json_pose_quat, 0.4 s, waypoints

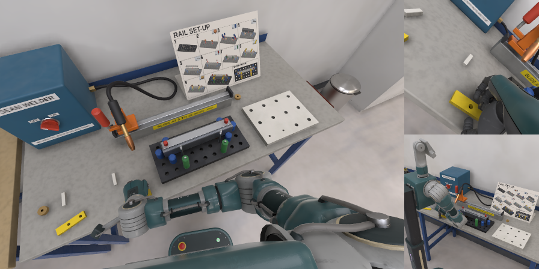R 295 196 -2, 0 -1 -100, 94 33 0, 22, tips 16 21 107, 17 73 108, 6 44 74, -10 40 66, -22 39 60. Base. Head -9 59. Camera 119 -11 701, 50 -8 -86, -15 -99 0
{"arm": {"position": [0.295, 0.196, -0.002], "rotation": [0.004, 0.578, 0.816, -0.002], "gripper": 0.022, "thumb": [0.016, 0.021, 0.107], "index": [0.017, 0.073, 0.108], "middle": [0.006, 0.044, 0.074], "ring": [-0.010, 0.040, 0.066], "little": [-0.022, 0.039, 0.060]}, "base": [0.000, 0.000, 0.000], "head": [-0.150, 1.035]}

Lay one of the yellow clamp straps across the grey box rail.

{"arm": {"position": [0.296, 0.196, -0.004], "rotation": [0.003, 0.578, 0.816, -0.001], "thumb": [0.016, 0.020, 0.106], "index": [0.016, 0.072, 0.108], "middle": [0.006, 0.043, 0.074], "ring": [-0.010, 0.041, 0.066], "little": [-0.021, 0.039, 0.060]}}
